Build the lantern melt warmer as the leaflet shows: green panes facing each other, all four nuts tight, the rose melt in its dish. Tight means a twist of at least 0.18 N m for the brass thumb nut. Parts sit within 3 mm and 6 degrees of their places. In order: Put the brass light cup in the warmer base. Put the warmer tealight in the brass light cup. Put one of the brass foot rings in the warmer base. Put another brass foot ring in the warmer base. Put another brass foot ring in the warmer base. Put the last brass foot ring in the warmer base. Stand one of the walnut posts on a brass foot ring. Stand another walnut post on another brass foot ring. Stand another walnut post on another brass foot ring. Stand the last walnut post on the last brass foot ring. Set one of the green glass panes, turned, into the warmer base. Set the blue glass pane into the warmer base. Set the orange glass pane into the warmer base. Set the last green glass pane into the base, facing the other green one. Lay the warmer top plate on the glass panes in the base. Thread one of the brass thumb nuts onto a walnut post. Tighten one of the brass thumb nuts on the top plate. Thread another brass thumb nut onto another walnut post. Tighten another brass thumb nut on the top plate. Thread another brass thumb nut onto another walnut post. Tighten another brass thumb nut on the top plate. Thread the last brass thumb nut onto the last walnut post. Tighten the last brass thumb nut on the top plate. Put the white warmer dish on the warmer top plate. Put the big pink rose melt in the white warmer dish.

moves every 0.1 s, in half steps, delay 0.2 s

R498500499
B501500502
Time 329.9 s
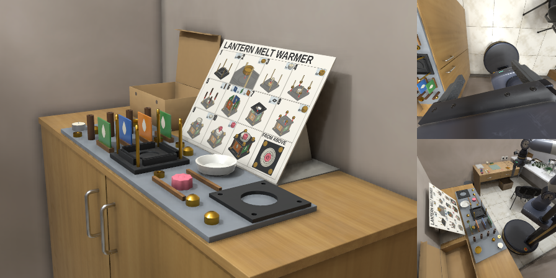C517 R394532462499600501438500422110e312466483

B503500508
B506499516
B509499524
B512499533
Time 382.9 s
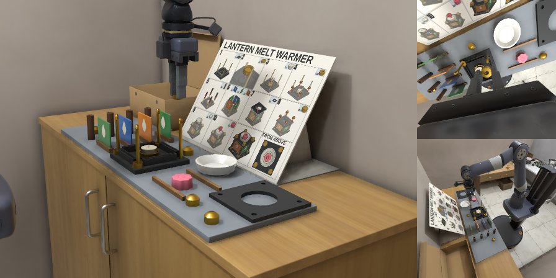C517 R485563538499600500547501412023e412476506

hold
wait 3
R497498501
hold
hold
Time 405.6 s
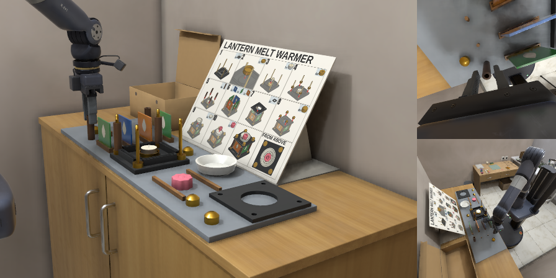C517 R424590585500600500547500412035e393477527

hold
R501498498500500500477
hold
R501498498
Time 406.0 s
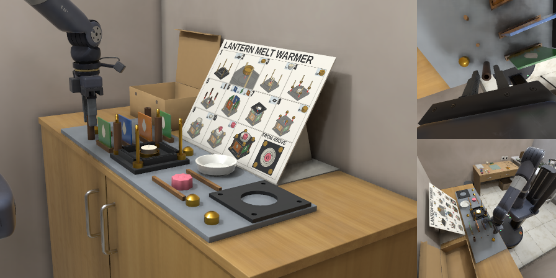C517 R424591585500600500547500412032e393477527

hold
hold
hold
R501498498500500500492
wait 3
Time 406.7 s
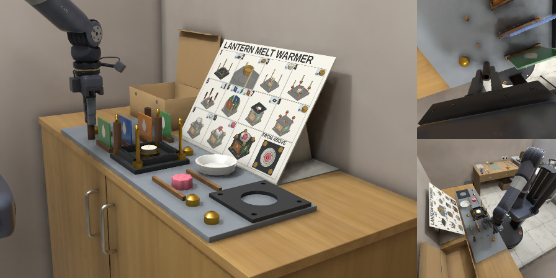C517 R424591585500600500547500412018e393477528

hold
R499476497
R500448494
R512416477
R528396455
R543398429
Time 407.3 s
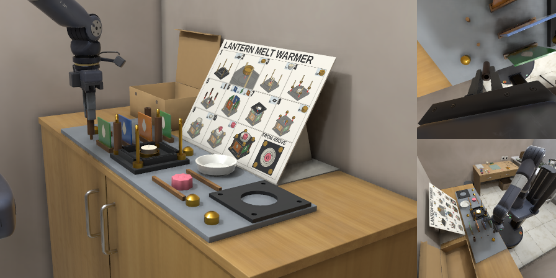C517 R424583584500600500547500412018e391473521

R555412410
R565430397
R571444389
R573458383
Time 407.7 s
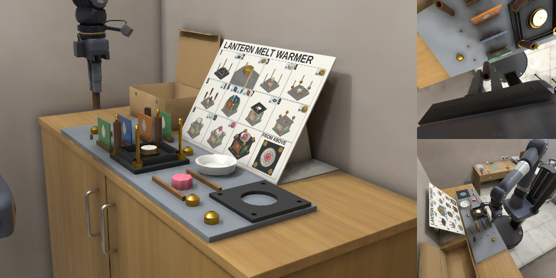C517 R432564571500600501547501412018e387469509

R574466381497500501500
R577476380
R573484383
R561496402
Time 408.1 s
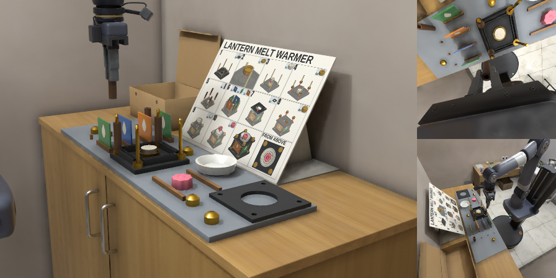C517 R448554547499600501547501412018e384467498

R547506424
R530512454
R516514477
R506510492
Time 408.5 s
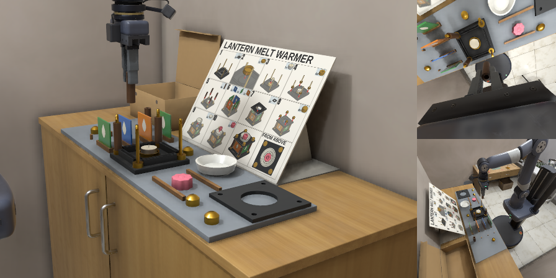C517 R462553525499600501547501412018e387467495

hold
hold
hold
hold
hold
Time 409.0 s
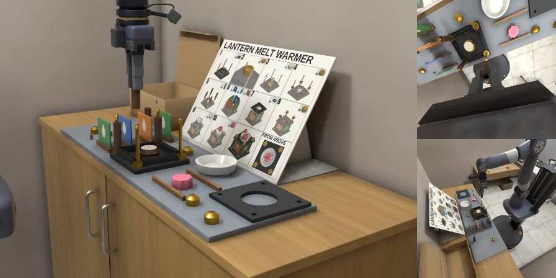C517 R463555524499600500547501412018e388468495

R500500500
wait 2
R500518500
R500536500501500498500
R499542497
R499536497501500498500
R498530499
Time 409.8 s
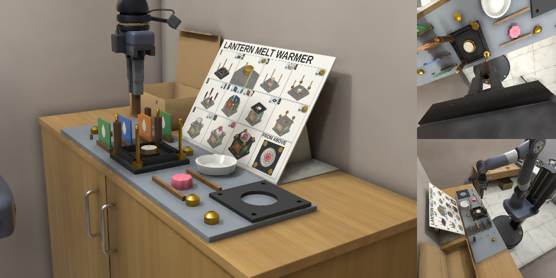C517 R463560524500600500547501412018e390468496

R500528500
R500544500
R501562498
R500570500
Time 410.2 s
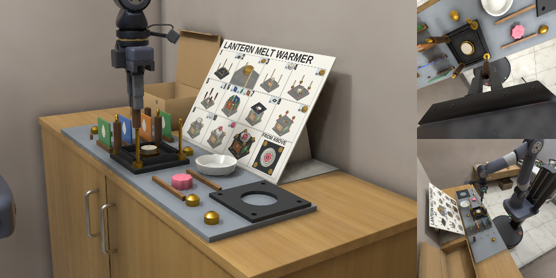C517 R463567524500600501547500412018e393469497

R500564500
R498548499
R498532499
R500518500
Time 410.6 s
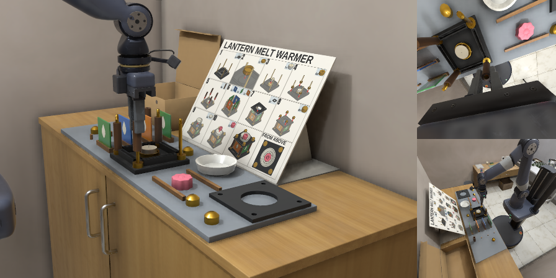C517 R463581524500600500547500412018e400471500

R500510500500500500515
R500504500501500498513
hold
hold
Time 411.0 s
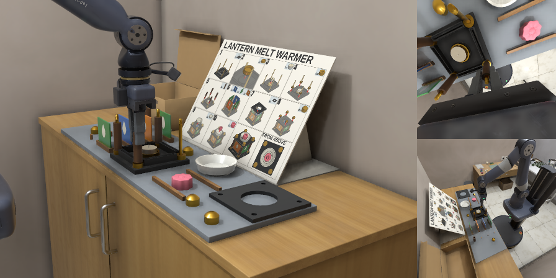C517 R463585524500600500547500412021e402471501

hold
hold
R498478499
R499452502
R497426516
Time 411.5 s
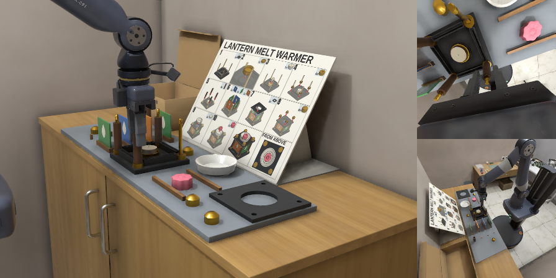C517 R463585524501600501547500412031e400471500

R496414540
R496426576
R495448611499500502504
R493474630
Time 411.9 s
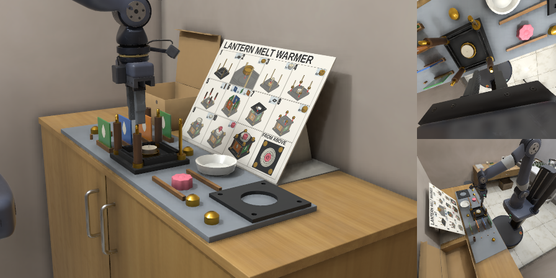C517 R463569530501600501547500412031e394469500

R493494634
R494508637
R493516634
R493522634502500501500
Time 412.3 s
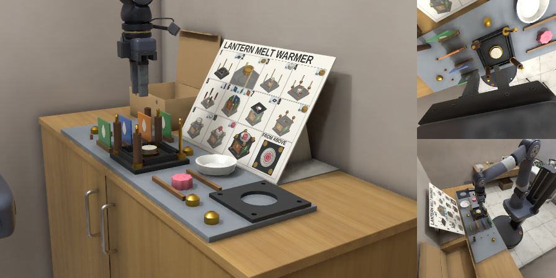C517 R461564558500600500547499412035e400473512

R493528634
R494536632
R493542625
R495540600
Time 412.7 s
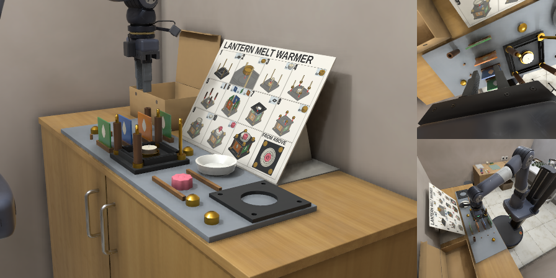C517 R460568583500600499547499412035e406479525

R496536570
R499528539
R499520517
R500508504
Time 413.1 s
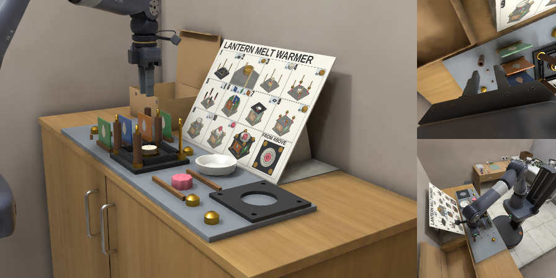C517 R459577607500600499547499412035e411492542

R500502500
hold
hold
hold
